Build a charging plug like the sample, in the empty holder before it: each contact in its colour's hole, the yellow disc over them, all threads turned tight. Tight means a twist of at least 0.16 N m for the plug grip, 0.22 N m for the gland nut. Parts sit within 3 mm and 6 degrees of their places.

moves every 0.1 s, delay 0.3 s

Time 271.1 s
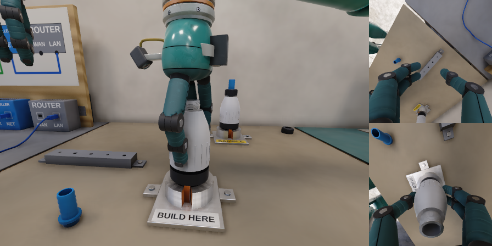C514 R498520303500600500550500587047t500467645i512530646m488531647e571476292 L433488321500600500449500586038t500529645i512473647m488473647e377451275 E506514

R501501500500540499500
R501501500500532499500
R501501500500521500500
hold
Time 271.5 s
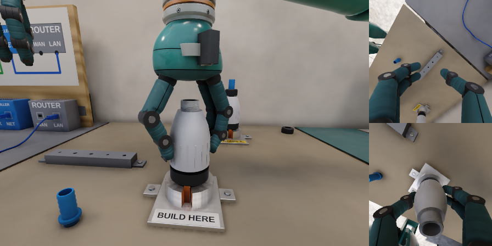C514 R498520303500600500592500540047t500467645i512530646m488531647e571477292 L433488321500600500449500586038t500529645i512473647m488473647e377451274 E506514

hold
Rt500520495i500484496m500484496e500495500
Rt500509499i500493499m500493499
R501501500500499499500t500499500i500501500m500501500e502491501
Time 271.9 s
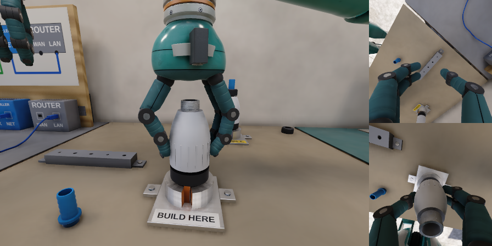C514 R498520303500600500598500522047t500467645i512530646m488531647e571478292 L433488321500600500449500586038t500529645i512473647m488473647e377451274 E506514

R500502500500494500500t500499500i500502500m500502500e502490501
R499501500500474500500t500498500i500503500m500503500
R498500501500454499500t500497500i500504500m500504500
R499500500500445499500i500503500
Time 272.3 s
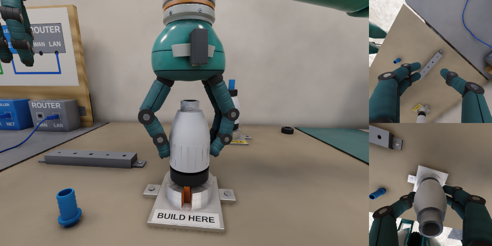C514 R498520303500600500597500525051t500464645i512532646m488532647e571474292 L433488321500600500449500586038t500529645i512473647m488473647e377451275 E506514

R500500500499443500500t500499500i500503500m500503500
R500500500499442500500
R500500500499442500500e502496500
R501500500499442500500i500501500
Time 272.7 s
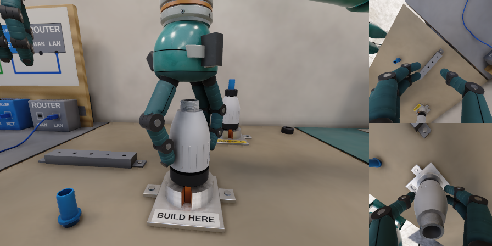C514 R501521303501600501554499584057t500462645i512535646m488536647e574474293 L435489321500600500449500586038t500529645i512473647m488473647e380452275 E506514

R501500500499442500500
R500500500499442500500
R500500500499443500500
R500500500499443500500
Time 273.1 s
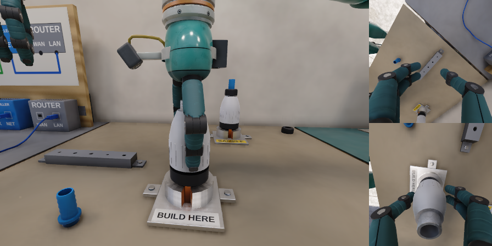C514 R501521303500600501472499596058t500462645i512536646m488537647e575473293 L435489321500600500449500586038t500529645i512473647m488473647e380452275 E506514

R501500501499442500500e502496500
R501500501499442500500
R500499501499442500500
R500500501499443500500
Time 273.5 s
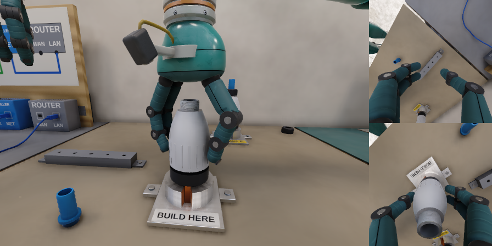C514 R501521303499600500409499542058t500462645i512536646m488537647e575473293 L435489321500600500449500586038t500529645i512473647m488473647e380452275 E506514

R500500501499443500500
R500500500499443500500
R500500500500442500500e499496500
R499500500500442500500
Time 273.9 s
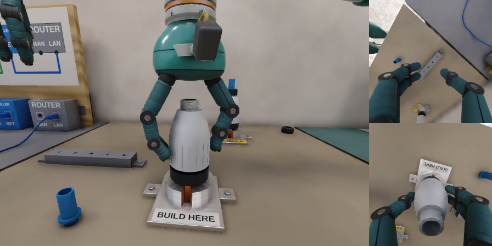C514 R504520297499600499409499460058t500462645i512536646m488537647e578472287 L438488315500600500449500586038t500529645i512473647m488473647e383451269 E506514

R499500501499442500500
R500501500499443500500
R500500500499443500500
R499500500500442500500
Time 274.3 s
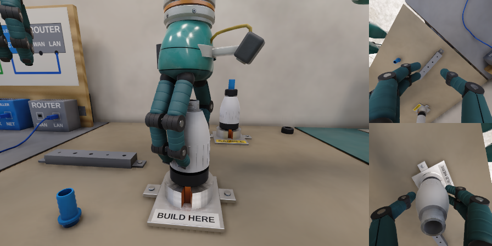C514 R501521304500600499470499404058t500462645i512537646m488537647e575472293 L435489321500600500449500586038t500529645i512473647m488473647e380452275 E506514

R499500500500442500500e498496501
R499500499499443500500
R500500500499445500500
R500499500500455500500
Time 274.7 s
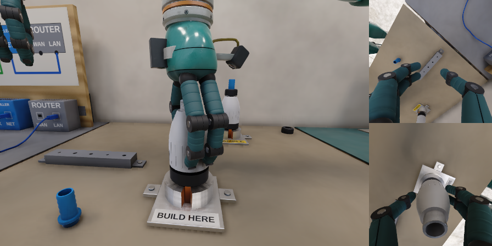C514 R501521304500600499552499415058t500462645i512537646m488537647e574472293 L435489321500600500449500586038t500529645i512473647m488473647e380452275 E506514

R500500500500468500500
R500500500500482500500
hold
hold
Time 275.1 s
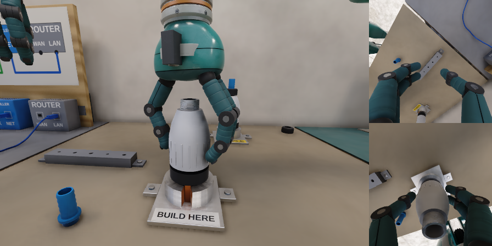C514 R504520299501600500593499464058t500462645i512537646m488537647e578471288 L439488317500600500450500586038t500529645i512473647m488473647e384451271 E506514

hold
Rt500505500i500495500m500495500
hold
R500500500500501500500t500505500i500495500m500495500
Rt500505500i500495500m500501500
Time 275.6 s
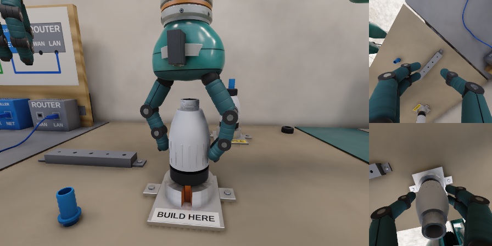C514 R503520297501600500595499470056t500463645i512536646m488536647e577471287 L438488315500600500449500586038t500529645i512473647m488473647e383451269 E506514

R499500500500502500500t500503500i500497500m500497500
R499500500500507500500t500512497i500491498m500490498
R500500500500526500500t500519494i500485496m500483496
R500500500501546500500t500521494i500483496m500481496
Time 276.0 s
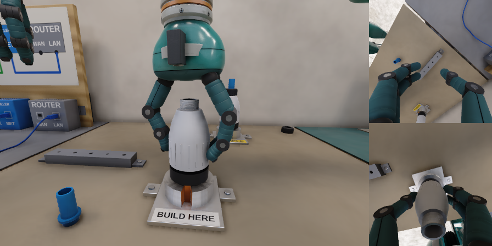C514 R501522302501600500595499468050t500467646i512533647m488535647e574473291 L435490319500600500449500586038t500529645i512473647m488473647e380453273 E506514

R500500500501555500500t500522494i500482496m500480496e500498499
R500500500501557500500t500521494
R500500501501558500500
R500500501501558500500
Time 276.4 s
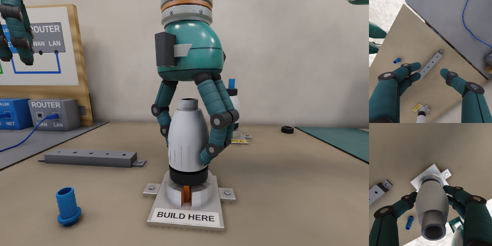C514 R499516305501600500563499422047t500468645i512532646m488534646e573466294 L434483323500600500449500586038t500529645i512473647m488473647e379447277 E506514

R500500501501558501500
R500500501501558501500e503499500
R500500501501558500500
R500501501501558500500
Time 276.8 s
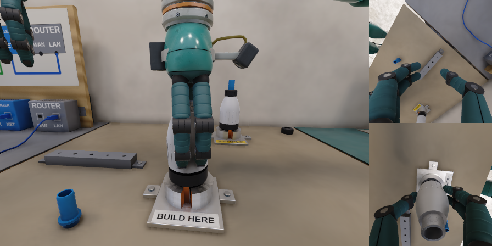C514 R501522304500600499483499401047t500468645i512532646m488534647e574474293 L435490322500600500449500586038t500529645i512473647m488473647e380453275 E506514

R500501501501557500500
R500501501501558500500
R500501501501558500500
R500501502501558500500
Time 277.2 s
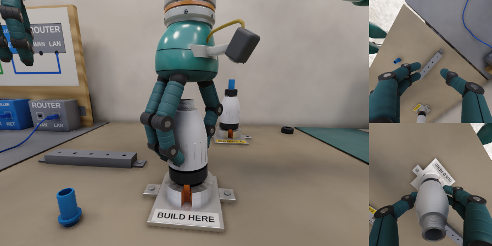C514 R498520303499600499415499447047t500468645i512532646m488534647e572472292 L433488321500600500449500586038t500529645i512473647m488473647e377451275 E506514

R501501502501558500500e500498500
R501501501501558500500
R500501501501558500500
R500501501501558499500
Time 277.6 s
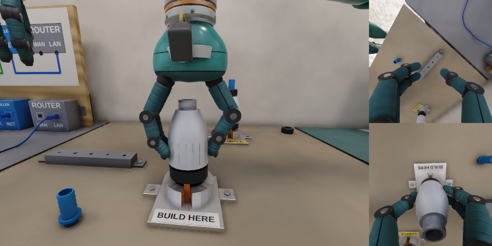C514 R498520302499600499404499529047t500468645i512531646m488533647e572472292 L433488321500600500449500586038t500529645i512473647m488473647e377451275 E506514

R500501501501558499500
R500501501501558500500
R500500501502558500500
R501500501502558500500
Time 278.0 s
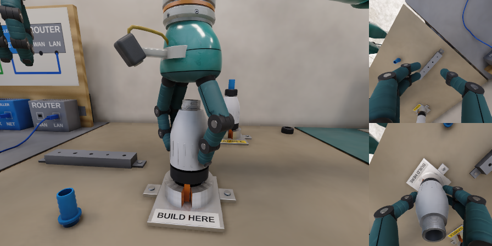C514 R498520302500600500459500591047t500468645i512531646m488533647e572473292 L433488321500600500449500586038t500529645i512473647m488473647e377451274 E506514

R501500501501558500500e500499500
R501500501501558500500
R501500501501557499500
R500500501501555499500
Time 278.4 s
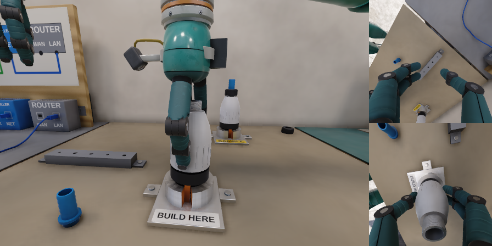C514 R498520302500600500542500591047t500468645i512531646m488533647e571473292 L433488321500600500449500586038t500529645i512473647m488473647e377451274 E506514

R500500501501545500500
R501500501501532500500
R501500500501517500500
R500500500500506500500
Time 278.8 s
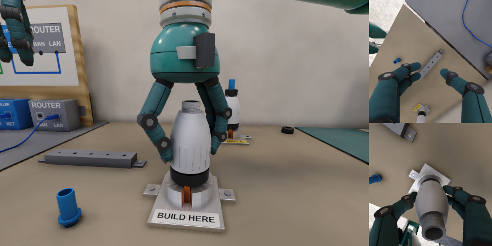C514 R500521303501600500593499536047t500468645i512531646m488533647e573475293 L435489321500600500449500586038t500529645i512473647m488473647e380452275 E506514

hold
hold
Rt500511497i500492498m500490498
Rt500501500i500499500m500499500
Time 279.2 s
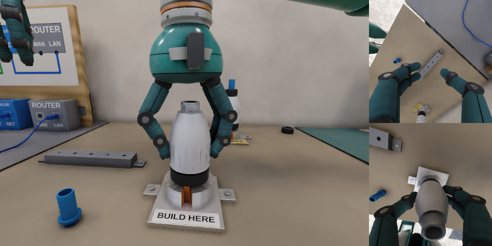C514 R501521304501600500598499521047t500468645i512531646m488533647e574476293 L435489321500600500449500586038t500529645i512473647m488473647e380452275 E506514

R500499500500499500500t500499500i500501500m500502500
R500499500500494500500t500498500i500503500m500503500
R500500499500475500500t500497500i500504500m500504500
R500500499500454500500i500503500m500503500e502495500
R501500499499444500500t500498500m500501500
R501500500499443500500
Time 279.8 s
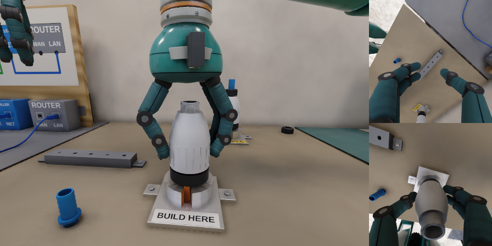C514 R500521304501600500596499529053t500465645i512534646m488536647e574475293 L435489321500600500449500586038t500529645i512473647m488473647e380452275 E506514

R501500500499443500500i500501500
R500500500500442500500
R500500500500442500500
R501500500499442499500
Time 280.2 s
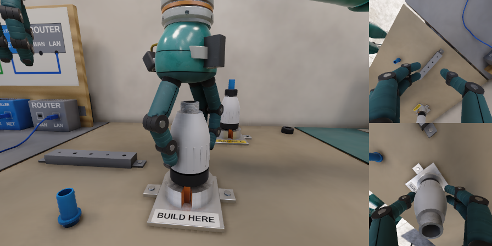C514 R498520303500600501545499589057t500462645i512536646m488537647e572473292 L433488321500600500449500586038t500529645i512473647m488473647e377451274 E506514

R501500500499442499500e501495500
R500500501499442500500
R500499501499443500500
R501500500499443500500
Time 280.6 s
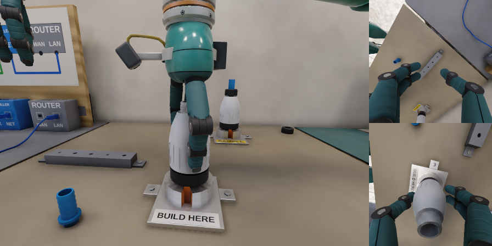C514 R498520303500600501463499593057t500462645i512536646m488537647e572472292 L433488321500600500449500586038t500529645i512473647m488473647e377451274 E506514

R501500500499442500500
R500500501499442500500
R500499501499442500500
R500500500499442500500e500496500
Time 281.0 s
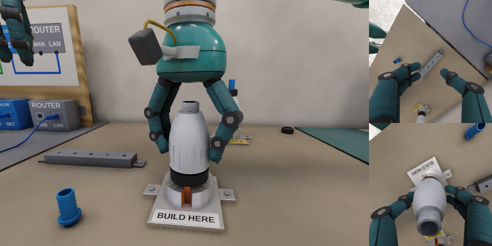C514 R501521303499600500406499533057t500462645i512536646m488537647e575473293 L435489321500600500449500586038t500529645i512473647m488473647e380452275 E506514

R500500501500443500500
R500500501500443500500
R499500501499442500500
R499500500499442499500
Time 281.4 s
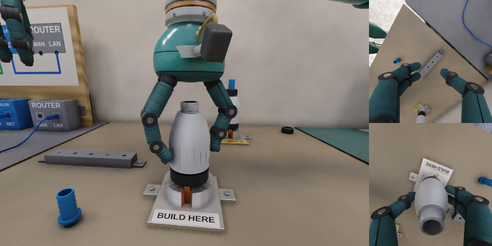C514 R501521304499600499413499450057t500462645i512536646m488537647e575472293 L435489321500600500449500586038t500529645i512473647m488473647e380452275 E506514

R499500500499442500500
R500500500499442500500e499497501
R500500500500442500500
R500500500500442500500
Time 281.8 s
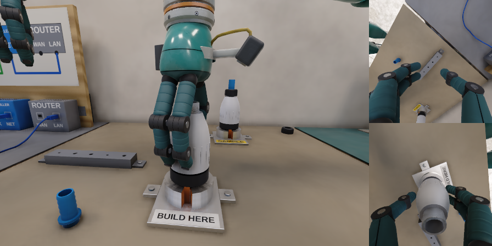C514 R501521304500600499480499402058t500462645i512537646m488537647e574472293 L435489321500600500449500586038t500529645i512473647m488473647e380452275 E506514

R499499500499442500500
R499500500499445500500
R499500499500455500500
R500500499500468500500e500496500
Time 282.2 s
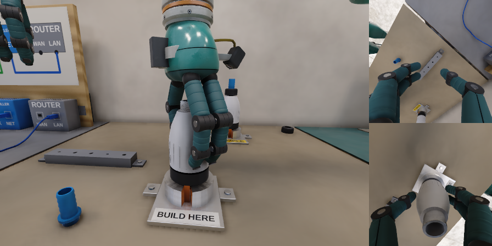C514 R503520298501600499561499421058t500462645i512537646m488537647e577471287 L438488315500600500449500586038t500529645i512473647m488473647e383451269 E506514

R500500500500483500500
R500500500500494500500
R500500500
hold
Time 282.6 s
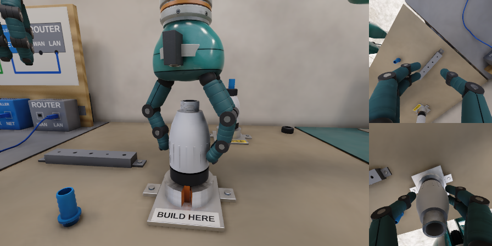C514 R504520299501600500594499467058t500462645i512537646m488537647e578470288 L439488317500600500450500586038t500529645i512473647m488473647e384451271 E506514

Rt500504500i500496500m500496499
Rt500505500i500495500m500495499
Rt500505500i500495500m500495500
Rt500505500i500495500m500501500
R500500500500501500500t500501500i500499500m500499500
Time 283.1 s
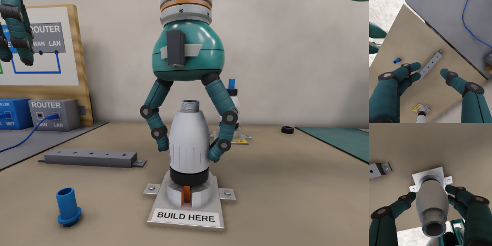C514 R504520299501600500595499469054t500464645i512535646m488536646e578470288 L439488317500600500450500586038t500529645i512473647m488473647e384452271 E506514

R500500500500502500500t500508499i500494499m500493499
R500500500500507500500t500516496i500487497m500485497
R500500500500526500500t500522493i500482496m500481496
R500500501500546500500
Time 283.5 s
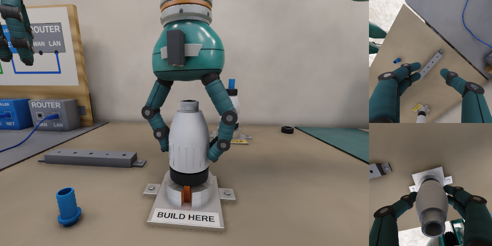C514 R503520297501600500595499469051t500467645i512533647m488536647e577470287 L438488315500600500449500586038t500529645i512473647m488473647e383451269 E506514

R500500501501555500500t500522494i500482496m500481496
R500500500501557500500t500521494
R500500500501558500500
R500500500501558500500e501498500
